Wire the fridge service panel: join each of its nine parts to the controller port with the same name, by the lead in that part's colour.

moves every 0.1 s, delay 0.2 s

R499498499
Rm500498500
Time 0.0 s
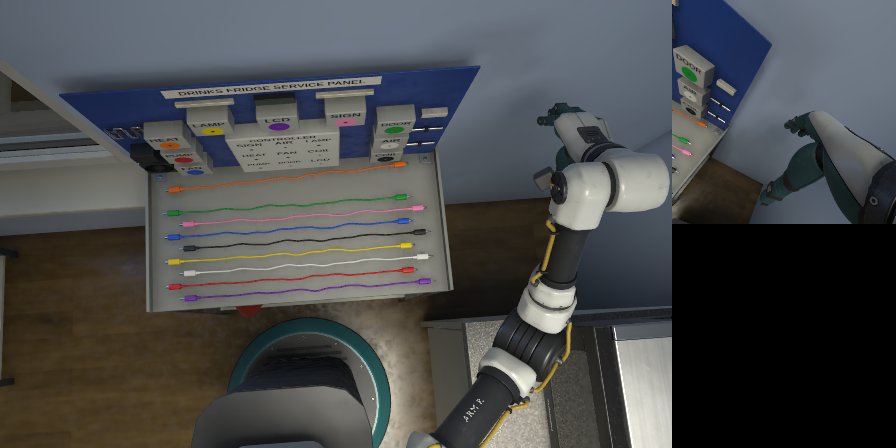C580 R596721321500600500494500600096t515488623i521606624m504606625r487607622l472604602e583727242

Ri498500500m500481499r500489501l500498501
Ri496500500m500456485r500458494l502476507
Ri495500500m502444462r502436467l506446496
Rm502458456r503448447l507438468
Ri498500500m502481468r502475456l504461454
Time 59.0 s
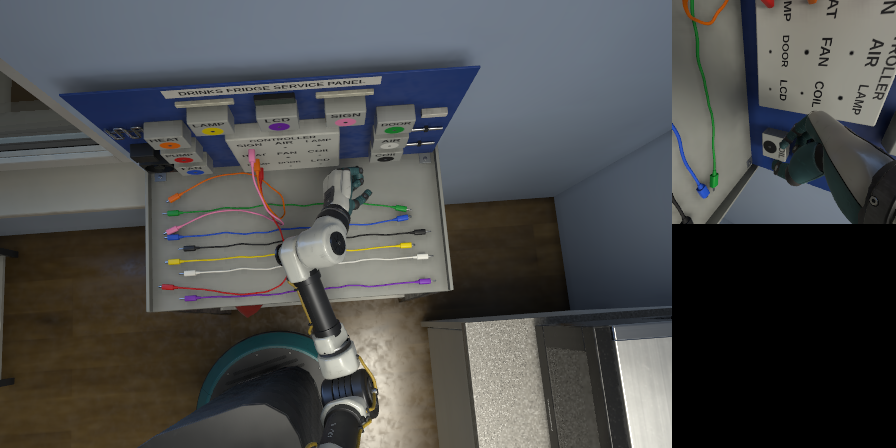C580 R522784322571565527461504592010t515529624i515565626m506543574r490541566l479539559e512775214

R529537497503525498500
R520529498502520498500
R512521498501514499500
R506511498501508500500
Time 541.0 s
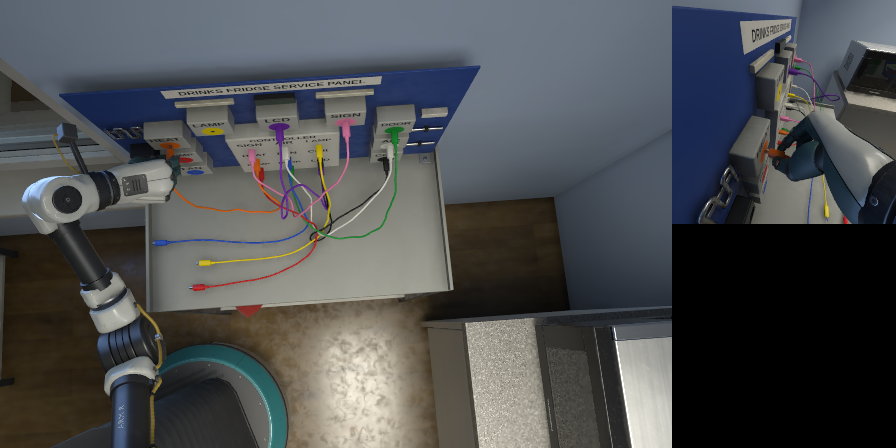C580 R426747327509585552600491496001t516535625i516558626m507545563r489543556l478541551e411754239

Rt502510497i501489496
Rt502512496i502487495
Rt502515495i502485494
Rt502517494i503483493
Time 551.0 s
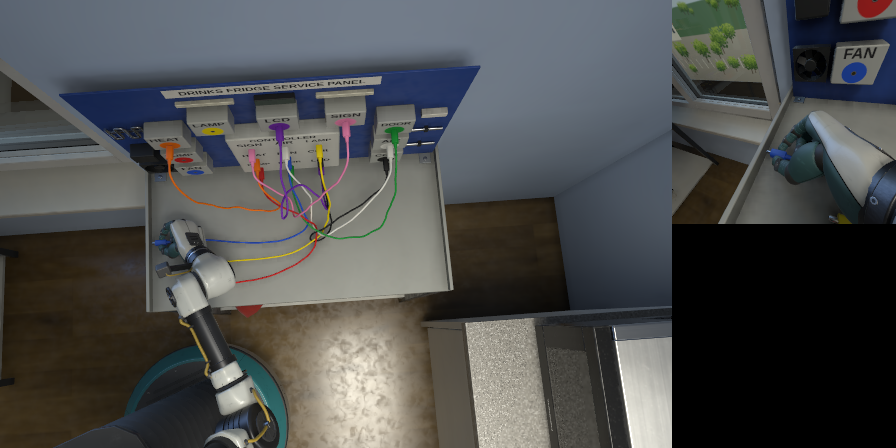C580 R404815298432573496492499600001t517535623i516557624m507544566r490541559l479541553e461773198

R500486499t499507498i501493498r499501498
R500488499t499503500i500497500m500501498
R499493500t500503500
R499496500t501504499i501496499m500501500
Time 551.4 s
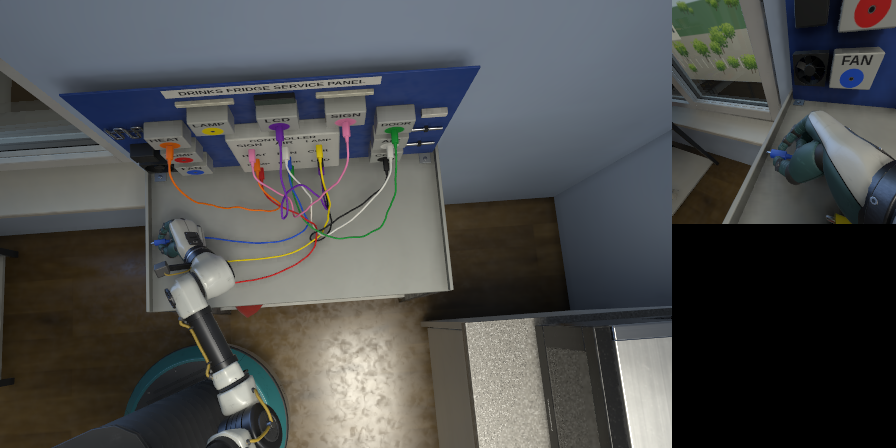C580 R405811298432573495492499600001t516535623i516558624m507544563r490542556l478542551e463773198

Rt501506499i501494499
Ri501494498m500500501r500500501
hold
Ri501493498l500500501
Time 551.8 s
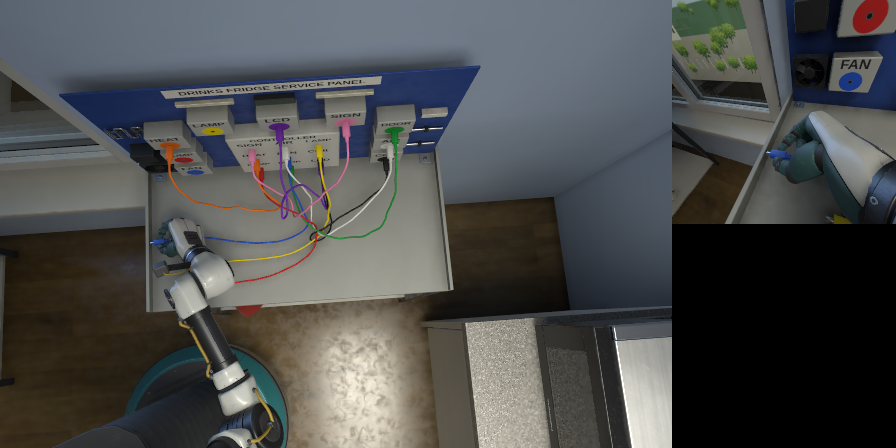C580 R405810298432573495492499600002t516534624i516558625m507545563r490542556l478542551e463773198

Rt501507498
hold
R499496500500502500500
R499491500500504500500i501493498r500501499l500500499
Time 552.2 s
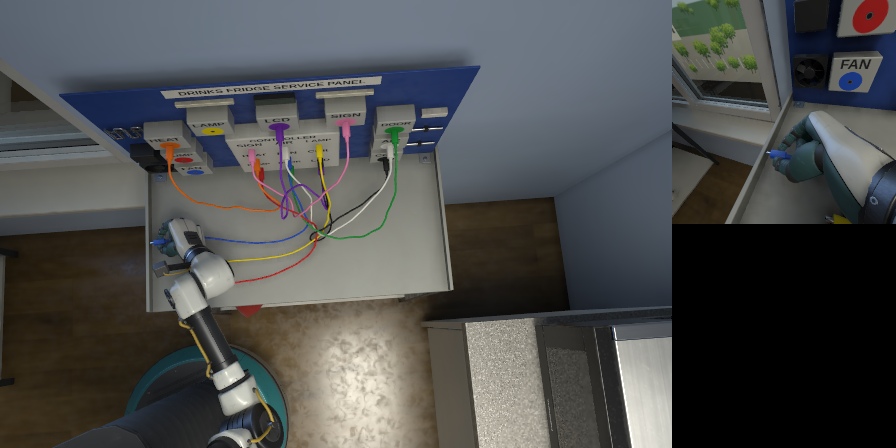C580 R405810298432573495492499600002t516534624i516558625m507545564r490542557l478542552e463773198

R500486501500507499500
R500483503501511499500m500500499
R501481505501516499500
R503481507502520499500t502508497i501492497
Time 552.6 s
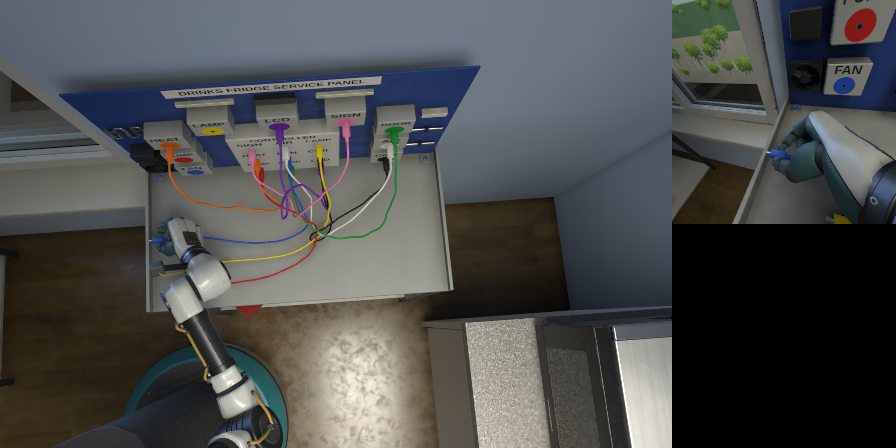C580 R405807299432573500499499600002t516535624i516558625m507545564r490543556l478542551e463773197

R505482509502523498500
R506485510502526498500t501510497i501490497
R506486510502527498500t501512496i502489496
R507489510502527498500t501514496i502487495
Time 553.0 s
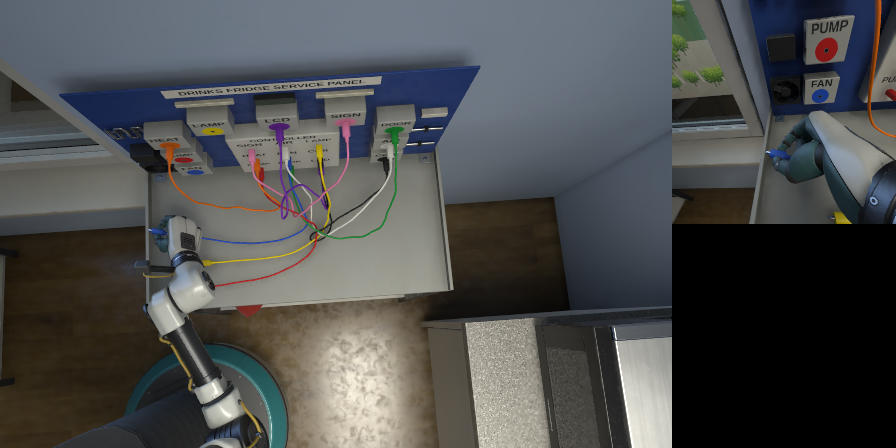C580 R407800302436574520527497596002t517534624i516558625m507545563r490543556l478542551e456776193

R508491510502527497500t501515495i502485494
R509493511501527497500t502517494i503484493
R509494511501527498500
R509496511502527498500
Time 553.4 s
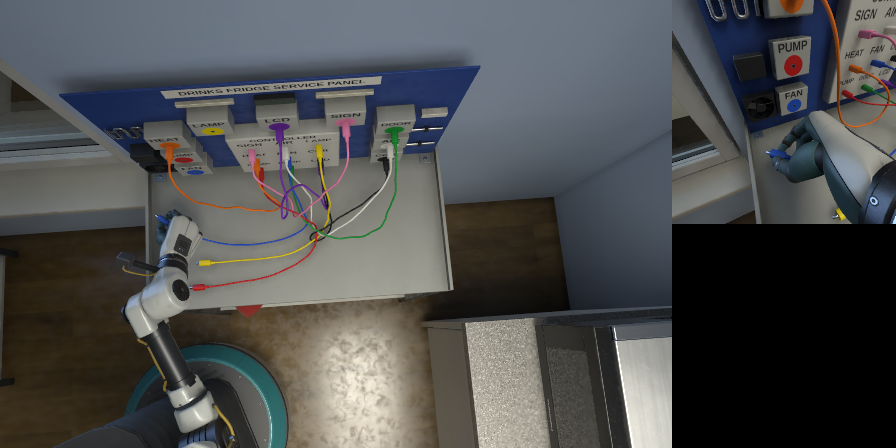C580 R411796307450575543560493580001t517535624i516557625m507545563r490543556l478542551e442779190

R510497511502528497500r500500499
R510497511502527497500
R511497511502527498500
R512498512502527498500t501511496i500489496
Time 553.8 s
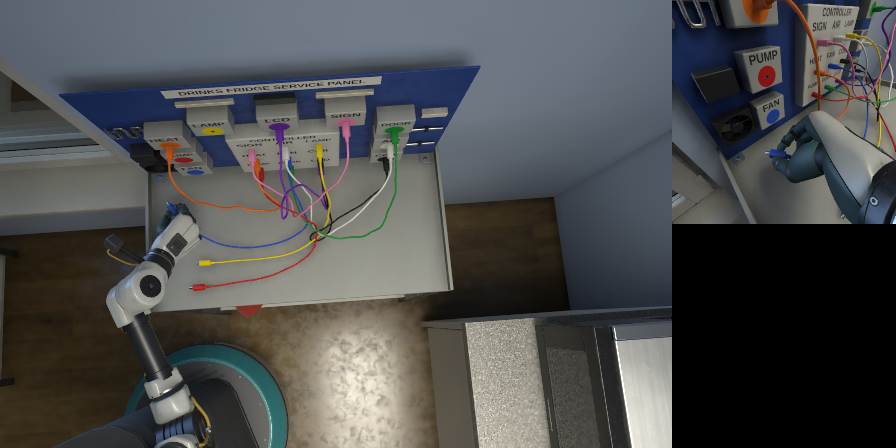C580 R415795312469575558582491556001t517535624i518557625m507545563r490543556l478542551e430779194

R511498513502526498500t501507498i499494498
R511498514502525498500
R510498514502522498500
R508498514501519498500
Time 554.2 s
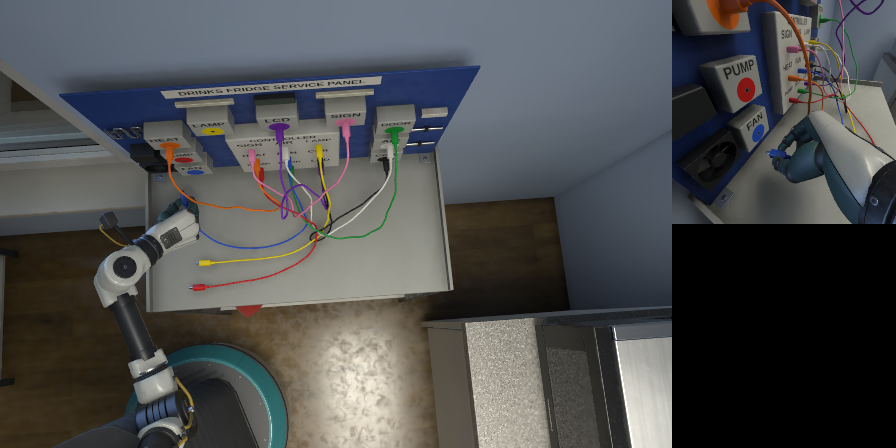C580 R422795318497574567597487519002t517535624i516558625m507545563r490543556l478542551e422777204

R506498512501514498500
R503498509501509499500
R501499505500505500500
R500498502500503500500
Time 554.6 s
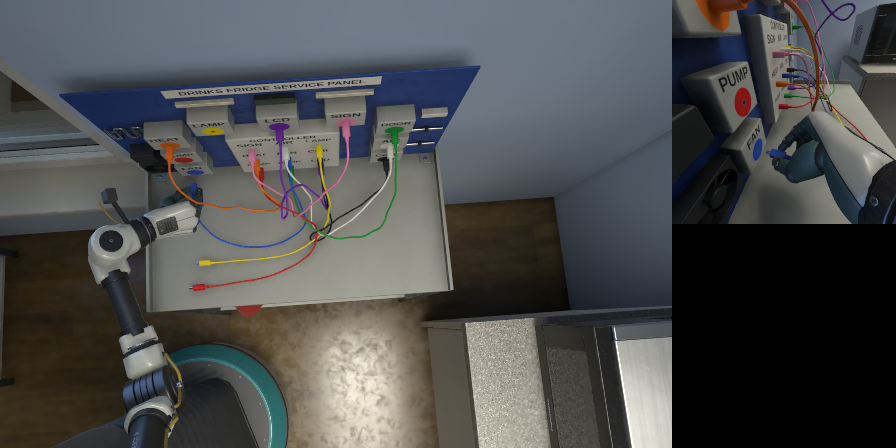C580 R426795323515573567599484495002t517535624i516558625m507545563r490543556l478542551e417772216

R500498501
hold
hold
hold
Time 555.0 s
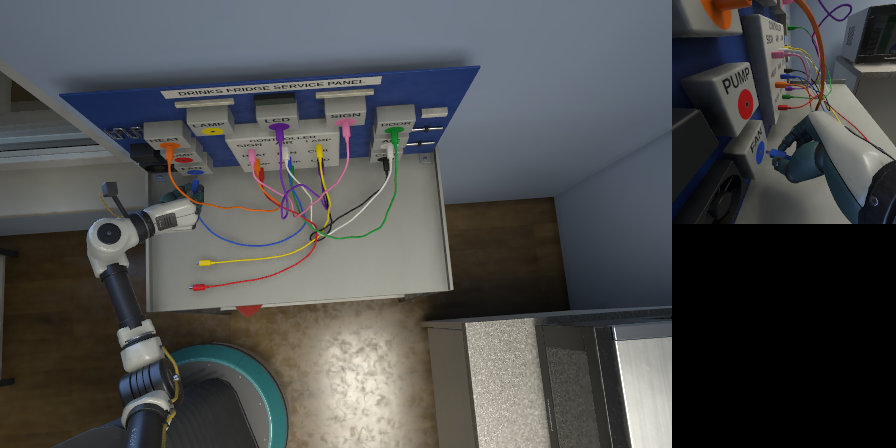C580 R426795325518572567598484491002t517535624i516558625m507545563r490543556l478542551e416770219

hold
hold
R500498498
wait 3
R499498499499498500500i501492498
R500497500498495500500t500509498
R500497501498494500500
R500497501499494500500i501491497
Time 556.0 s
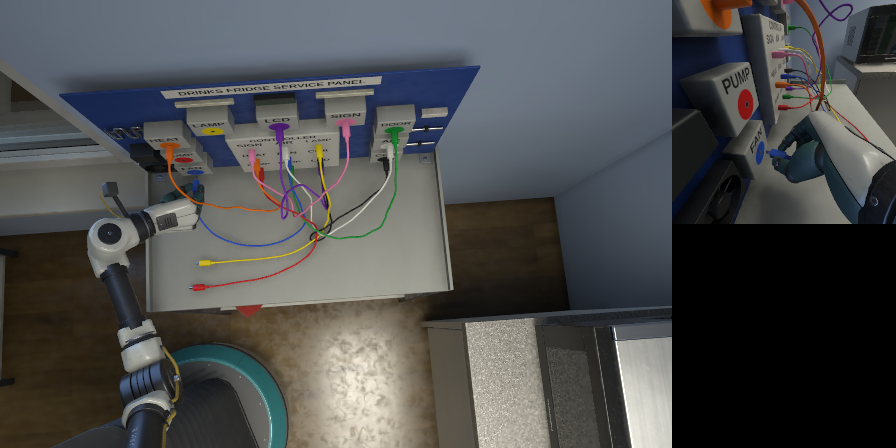C580 R426795325517573566598484492002t517535624i516558625m507545563r490543556l478542551e416770219

R500498500
hold
hold
hold
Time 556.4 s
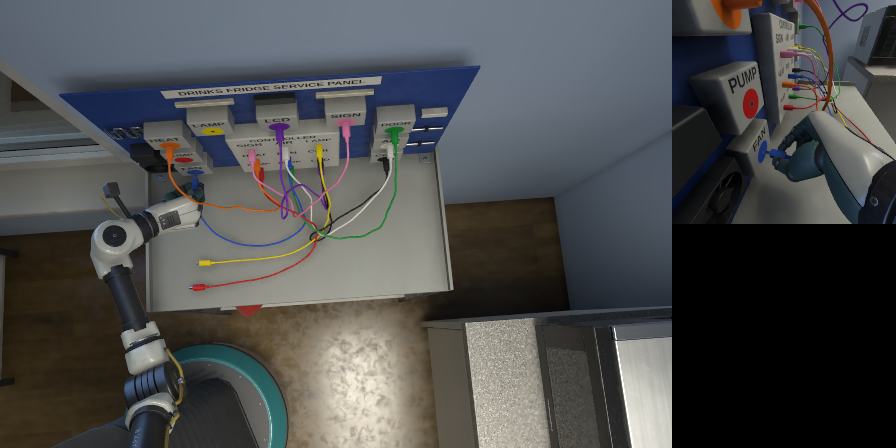C580 R426795326512574566599484500001t517535624i516558625m507545563r490543556l478542551e418771218

R499499500
R500500502
R500499503
R500499504
R499498503
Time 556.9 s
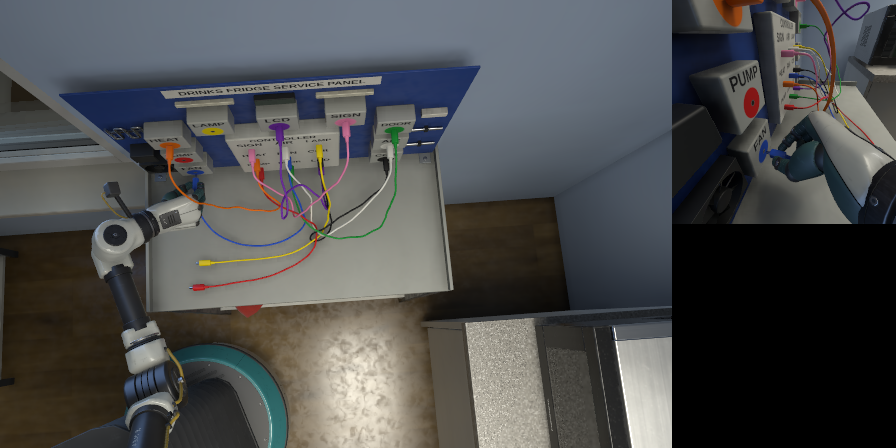C580 R426795326512574566599484500001t517535624i516558625m507545563r490543556l478542551e418771218

R499498503
R499498503501500500500t502511496i502489496
R499498503t502513496i502487495
Rt504515495i503485494
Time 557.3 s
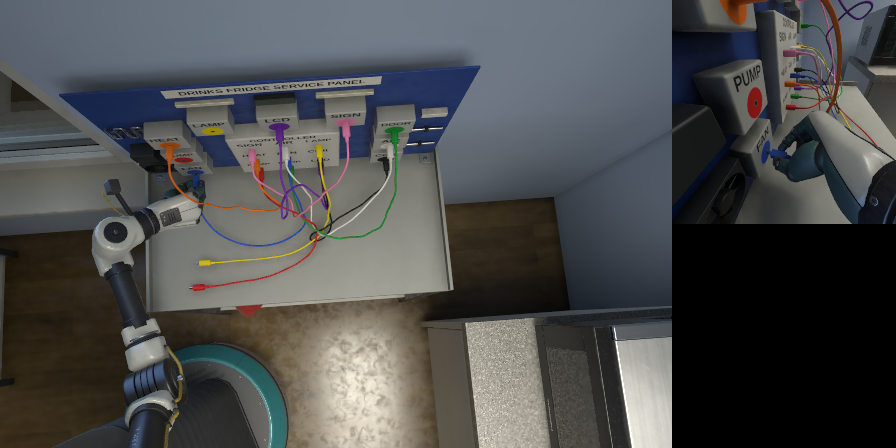C580 R426795327512574566599484500001t516535624i516558625m507545563r490543556l478542551e418770220

Rt504516494i503482493
Rt504518493i504481492
Rt504519493i504480492
hold
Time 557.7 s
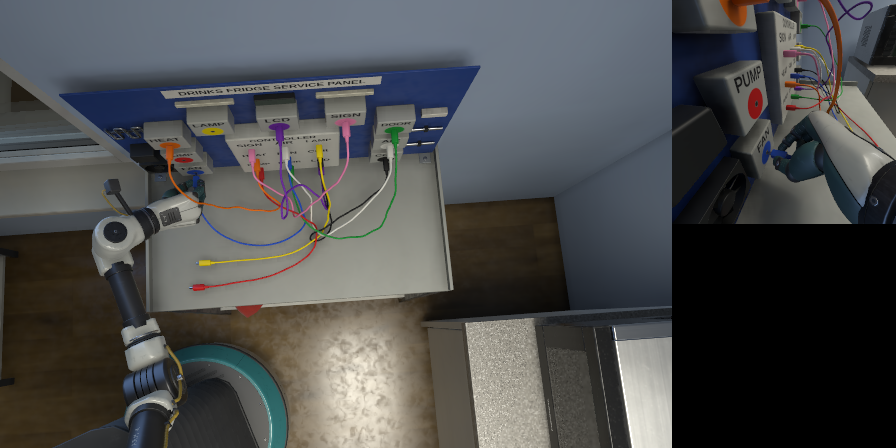C580 R426795328512574566599484500001t516536624i516558625m507545563r490543556l478542551e418770220

Ri499479490
R498500502500500500500t507517493i496479490
R497500501
Rt511518493i500481492
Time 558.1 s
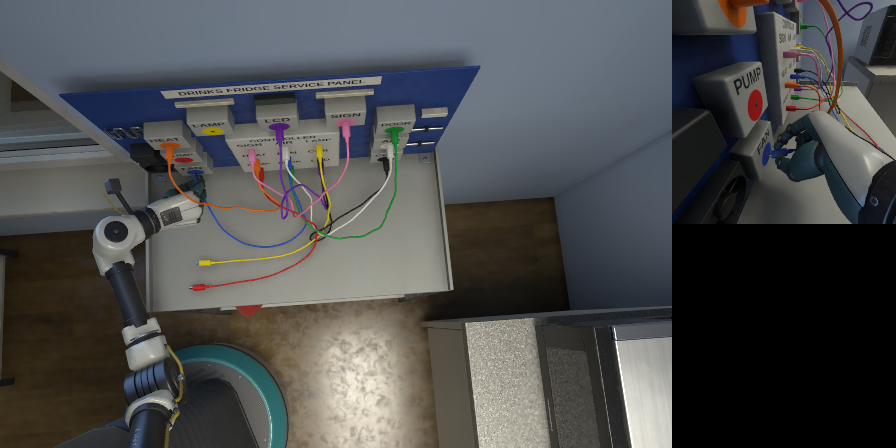C580 R427795328512574566599484499000t513538623i525556625m507545563r490543556l478542551e418770220

Rt510521492i503483493
hold
hold
Rt497514495i503486494
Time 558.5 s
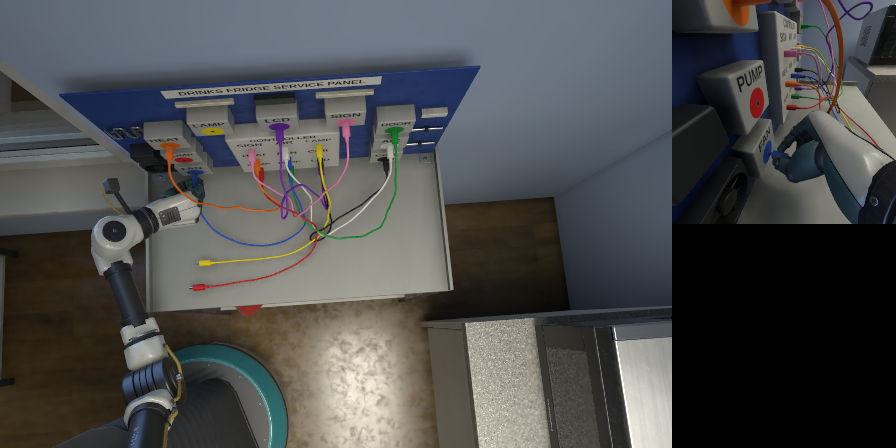C580 R426795328512574566599484499000t517535624i517556625m507545563r490543556l478542551e418770220

Rt494495502i499505502m499499505r500498505l501498504
Rt494498502i498502502m499499512r500497510l501497509
Rt495500502i495501502
R500500497t498490501i497510501m500500506r500500503l500500503
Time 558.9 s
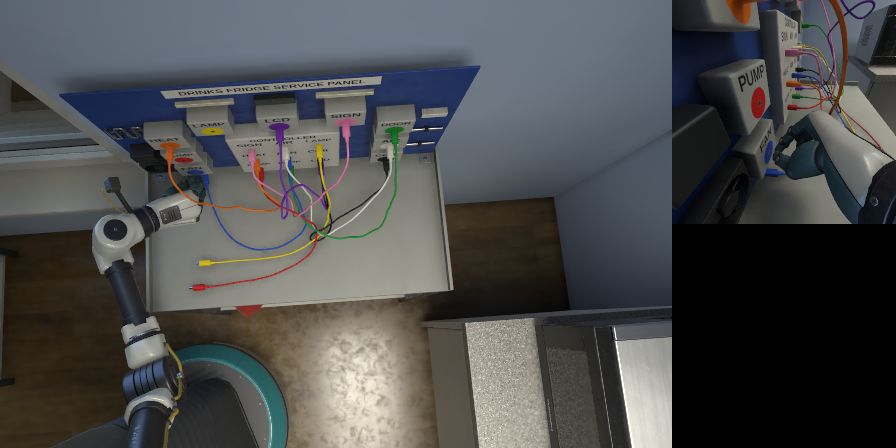C580 R426795329512574566599484499000t518540623i520553625m506544565r490542558l478540553e418770220

R501506493501498503500m500500502r500500502l500500501
R502514491501496506500t500490500i499509499
R503524498501493509500
R502528508501492510500
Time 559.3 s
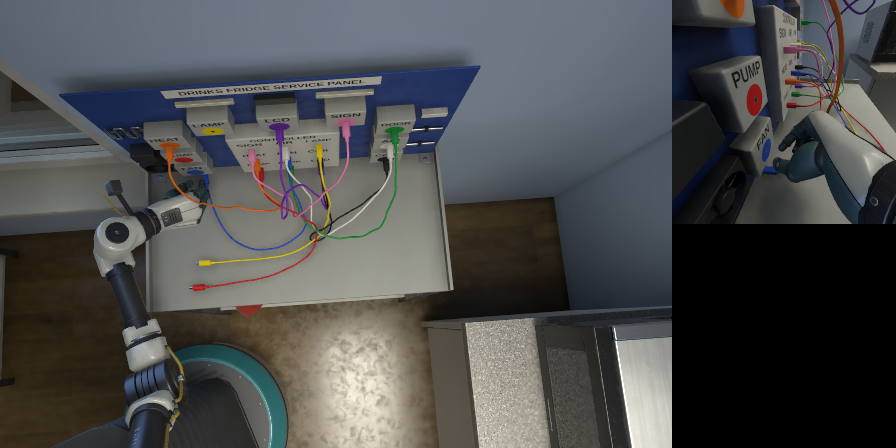C580 R426797327509574567599487501006t515532625i515562626m506544574r490540565l478539559e418770219

R500523515501494509500
R498511516501497505500
R498503511501498502500
R498500504500499501500
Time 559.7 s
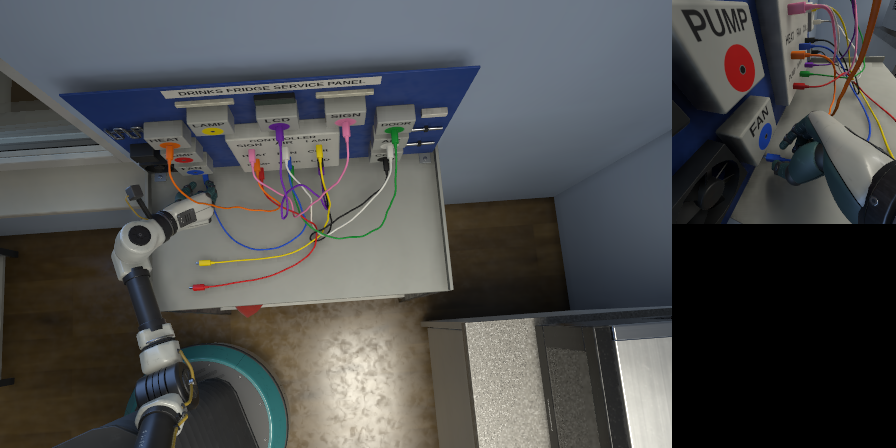C580 R427807331495573568600499509010t515529625i515564625m506544575r490540566l478539559e423772218

hold
hold
R500498499
hold
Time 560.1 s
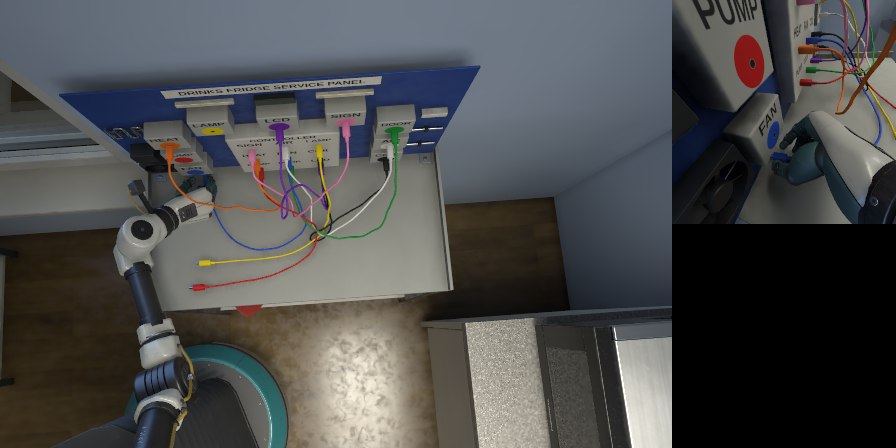C580 R426808333493573568599500510010t515529625i515564625m506544575r490540566l478539559e423771220

hold
hold
R503503500501495500500
R507508502501491500500
R507513501500493500500
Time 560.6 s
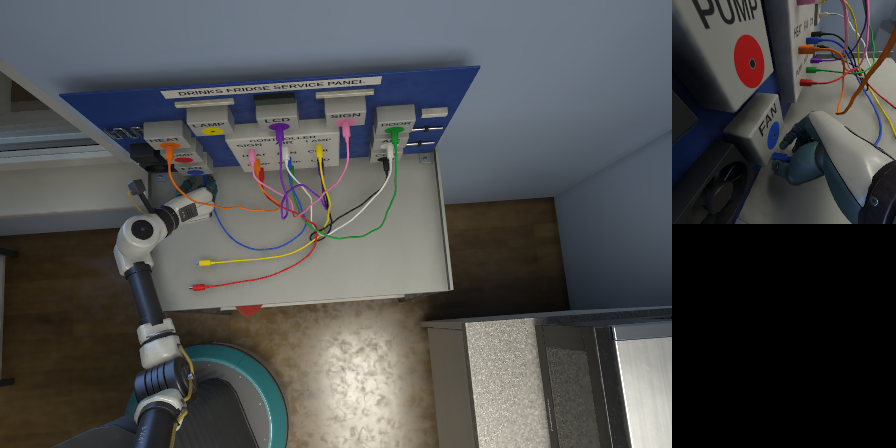C580 R426808333492573568599500511010t515529625i515564625m506544575r490540566l478539559e423771220

R502513500500497500500
R500511499
R499506499
hold
